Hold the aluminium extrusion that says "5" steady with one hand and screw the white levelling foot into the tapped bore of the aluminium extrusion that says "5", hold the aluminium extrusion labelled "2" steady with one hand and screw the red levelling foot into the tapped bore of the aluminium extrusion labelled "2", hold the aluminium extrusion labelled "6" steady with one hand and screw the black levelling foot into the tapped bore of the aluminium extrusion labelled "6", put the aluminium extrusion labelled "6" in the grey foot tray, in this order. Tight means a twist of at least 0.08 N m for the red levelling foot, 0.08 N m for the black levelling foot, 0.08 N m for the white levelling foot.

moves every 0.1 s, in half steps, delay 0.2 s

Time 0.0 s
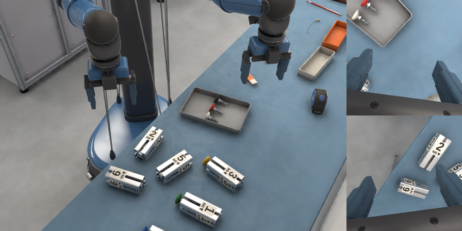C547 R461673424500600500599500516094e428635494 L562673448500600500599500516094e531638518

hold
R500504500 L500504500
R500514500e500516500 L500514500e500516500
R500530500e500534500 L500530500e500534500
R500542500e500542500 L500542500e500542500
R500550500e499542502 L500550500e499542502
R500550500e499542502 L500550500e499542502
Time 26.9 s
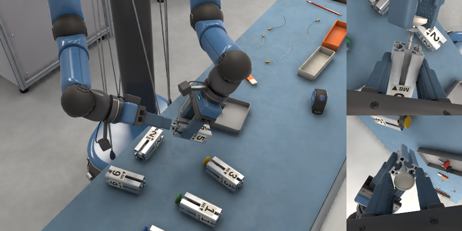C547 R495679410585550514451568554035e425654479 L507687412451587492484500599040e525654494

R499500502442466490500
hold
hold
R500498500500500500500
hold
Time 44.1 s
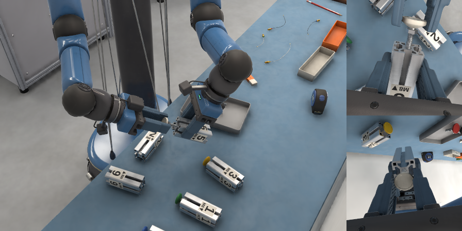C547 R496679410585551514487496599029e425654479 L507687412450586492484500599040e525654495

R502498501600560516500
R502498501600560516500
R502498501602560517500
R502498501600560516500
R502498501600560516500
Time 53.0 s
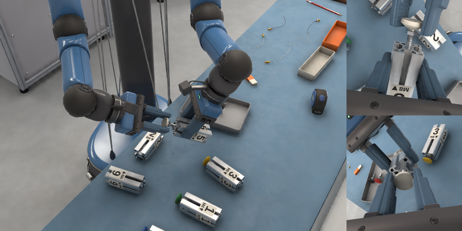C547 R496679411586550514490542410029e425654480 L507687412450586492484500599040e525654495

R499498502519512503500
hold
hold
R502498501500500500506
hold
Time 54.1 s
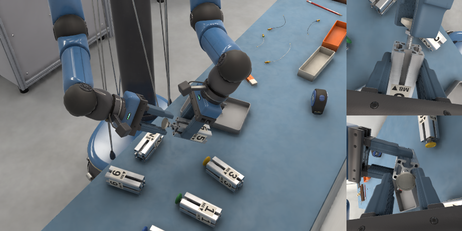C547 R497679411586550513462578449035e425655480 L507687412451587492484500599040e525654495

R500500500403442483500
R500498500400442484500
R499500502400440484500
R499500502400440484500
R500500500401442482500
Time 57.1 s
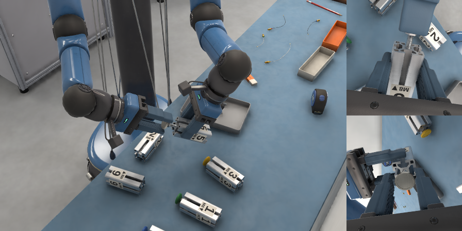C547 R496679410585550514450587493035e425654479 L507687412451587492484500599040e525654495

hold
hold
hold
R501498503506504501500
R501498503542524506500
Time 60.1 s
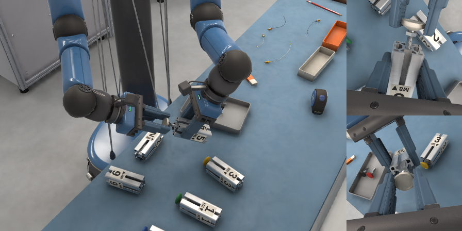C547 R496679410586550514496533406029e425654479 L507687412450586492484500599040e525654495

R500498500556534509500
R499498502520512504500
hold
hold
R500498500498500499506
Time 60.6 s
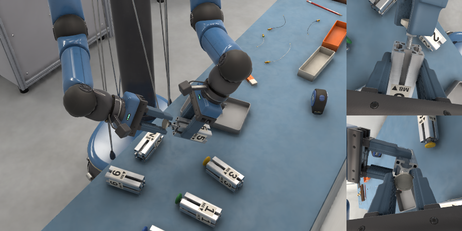C547 R497679410585550513461579452029e425654480 L507687412450586492484500599040e525654495

hold
hold
hold
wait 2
R501500503494494499500
R501500503459474492500
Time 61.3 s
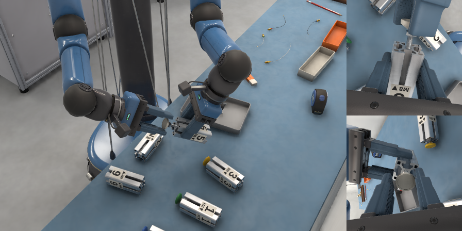C547 R497679410586550513461578452035e425654480 L507687412451587492484500599040e525654495

R499500502420452485500
R499500502403444483500
R499500502400442484500
R499500502400442484500
R500498500400440484500
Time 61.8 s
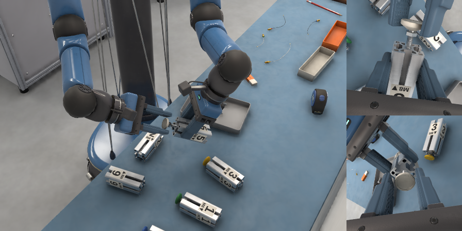C547 R497679410586549514489545411035e425654479 L507687412451587492484500599040e525654495

R500498500400440484500
R499500502400442484500
R499500502400442484500
R499500502400440484500
R500500500400440484500
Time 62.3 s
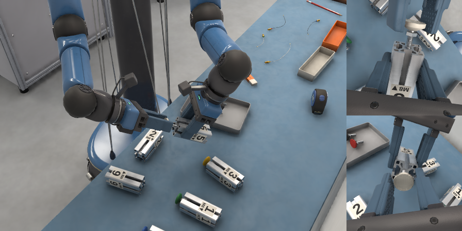C547 R497679410585550515541453422035e426654479 L507687412451587492484500599040e525654495

R500500500401440482500
R499498502401442482500
R499498502400442484500
R500500500400440484500
R502500501400440484500
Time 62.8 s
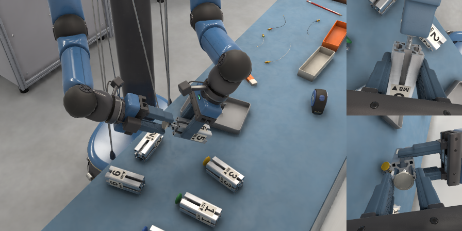C547 R496679411585551515547414521035e426654479 L507687412451587492484500599040e525654495

R499500502400442484500
R499500502400442484500
R500500500400442484500
R500498500400442484500
R499498502400440484500
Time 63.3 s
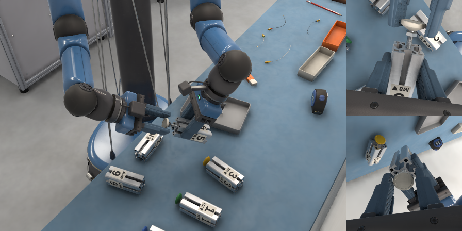C547 R496679411585551514501473596035e426654480 L507687412451587492484500599040e525654495

R500498500400440484500
R500498500400442484500
R500500500400442484500
R499500502400440484500
R499498502407444483500
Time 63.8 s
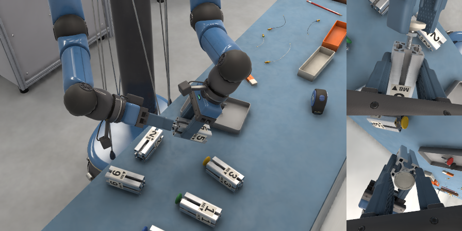C547 R497679410585551513456555571035e425655480 L507687412451587492484500599040e525654495

R499498502442466490500
hold
R502498501498498499500
hold
R500500500500500500500
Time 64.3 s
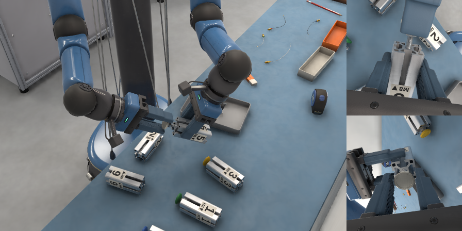C547 R496679411585550513450586494035e425655480 L507687412451587492484500599040e525654495

R499500502500500500492
hold
hold
hold
hold
hold
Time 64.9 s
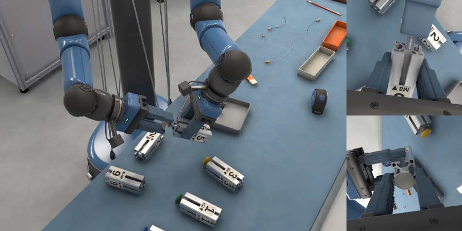C547 R497679411585550513450587494033e425655480 L507687412451587492484500599040e525654495

R500498500506504501500
R500498500542526506500
R500498500581548513500
R500498500597556517500
R500498500600558516500
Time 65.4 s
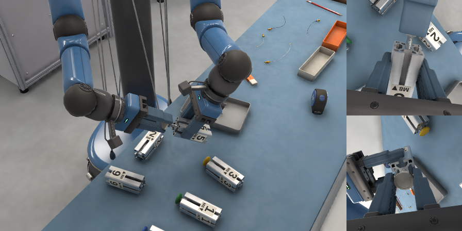C547 R497679411586550513448585510029e425655480 L507687412451587492484500599040e525654495

R499500502600558516500
R499500502600558516500
R499500502599558518500
R499500502599558518500
R499498502602558517500
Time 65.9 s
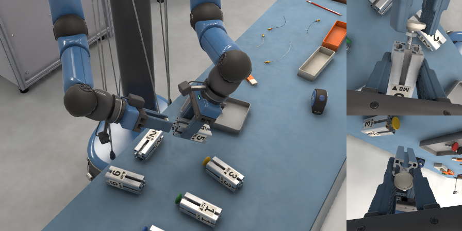C547 R497679411585551514466533588029e425654480 L507687412451587492484500599040e525654495

R501498503602558517500
R501498503600558516500
R501500503600558516500
R499500502600558516500
R499498502600558516500
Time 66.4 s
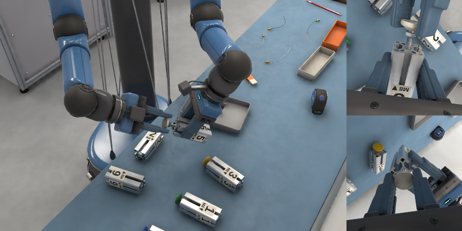C547 R497679411585551515526436572029e426654479 L507687412450586492484500599040e525654495

R501498503602558517500
R501498503602558517500
R501498503600558516500
R501498503600558516500
R501498503600558516500
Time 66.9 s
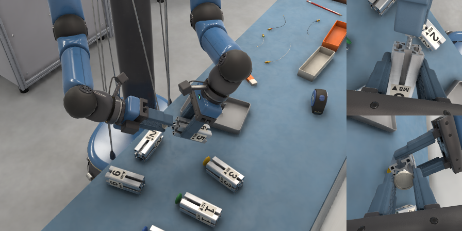C547 R497679411585550515552420470029e426654479 L507687412450586492484500599040e525654495

R501498503600558516500
R501498503600558516500
R502498501600558516500
R502498501600558516500
R501498503600558516500
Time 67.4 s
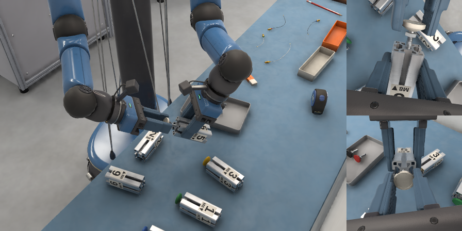C547 R497679411586549514519495402029e425654480 L507687412450586492484500599040e525654495

R501498503602558517500
R500498500594554515500
R500496500556534509500
R500498500519512503500
hold
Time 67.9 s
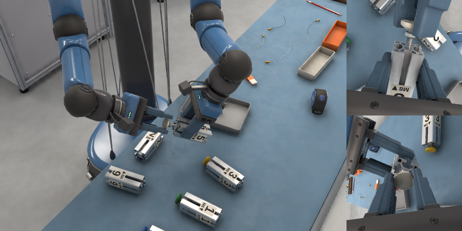C547 R497679411586550513469570436029e425655480 L507687412450586492484500599040e525654495

hold
R502498501500500500506
hold
hold
R499498502
R499498502477486497500
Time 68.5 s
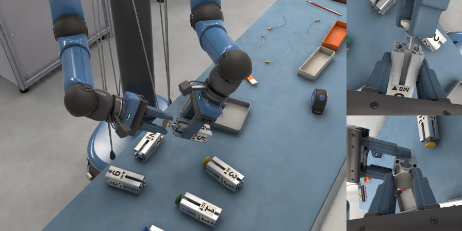C547 R497679411586550513461579452033e425655480 L507687412450586492484500599040e525654495

R499500502436462489500
R500500500409446484500
R498500499402442485500
R499498502400442484500
R499500502400440484500
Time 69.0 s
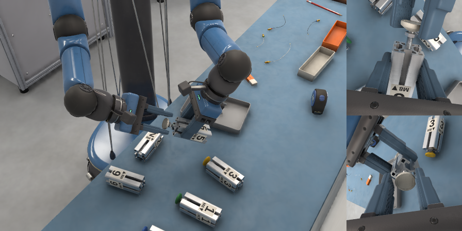C547 R497679411586549513483553417035e425655480 L507687412451587492484500599040e525654495

R499500502400440484500
R499500502401440482500
R499500502401442482500
R500500500400442484500
R500500500400442484500
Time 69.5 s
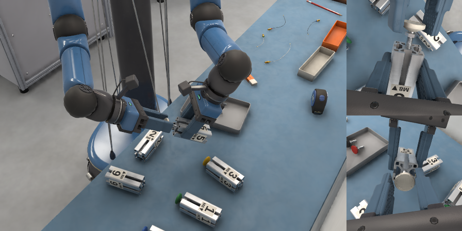C547 R497679411585550515533470410035e426654479 L507687412451587492484500599040e525654495

R499498502400440484500
R499498502400440484500
R500500500400440484500
R500500500400442484500
R500500500400442484500
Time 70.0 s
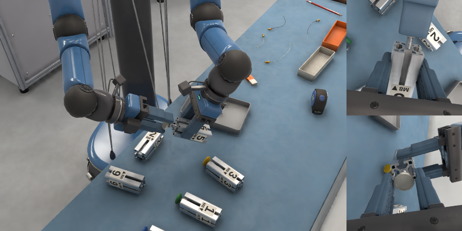C547 R497679411585551515550414510035e426654479 L507687412451587492484500599040e525654495

R499500502400440484500
R499500502400440484500
R500500500401442482500
R500500500401442482500
R498498499400440484500
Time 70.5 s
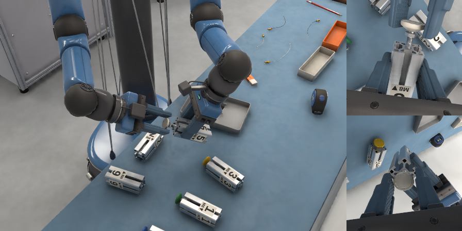C547 R497679411584552514506464593035e426654479 L507687412451587492484500599040e525654495

R499498502398440483500
R499498502398442483500
R500500500400442484500
R500498500400442484500
R500498500400442484500
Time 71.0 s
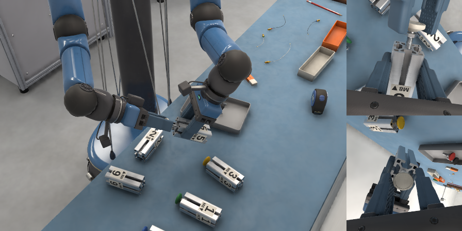C547 R497680411585551513456555571035e425655480 L507687412451587492484500599040e525654495

R499500502423454487500
R500498500465478493500
R500498500492494498500
hold
hold
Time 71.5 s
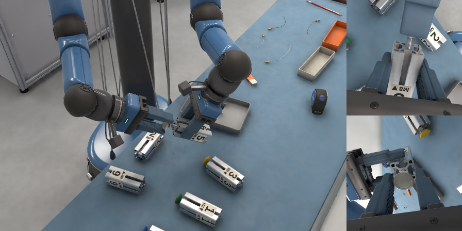C547 R497680411585550513450586495035e425655480 L507687412451587492484500599040e525654495

R499500502500502500492
hold
hold
hold
hold
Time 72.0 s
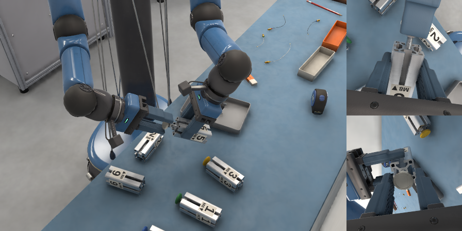C547 R496680411586550513450586494035e425655480 L507687412451587492484500599040e525654495

hold
R500498500522512505500
R500498500564536511500
R500500500591554516500
R499500502597558517500
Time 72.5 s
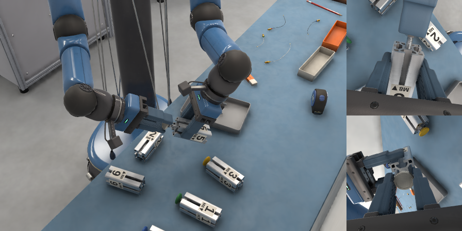C547 R497679411585551513448585510029e425655480 L507687412451587492483500599040e525654495

R499500502600558516500
R499500502600558516500
R499500502600560516500
R499500502601558519500
R499500502602558517500
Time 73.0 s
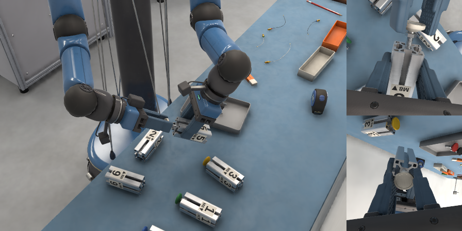C547 R497680411585551514471524592029e426654480 L507687412451587492484500599040e525654495

R499500502600558516500
R499500502600558516500
R499498502600558516500
R499498502602558517500
R501498503600558516500
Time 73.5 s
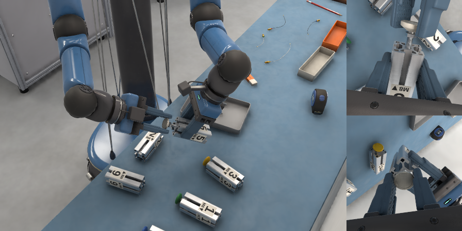C547 R497680411585550515521442579029e426654479 L507687412451587492484500599040e525654495

R501500503599558518500
R501500503600558516500
R499498502602558517500
R499498502600558516500
R501498503600558516500
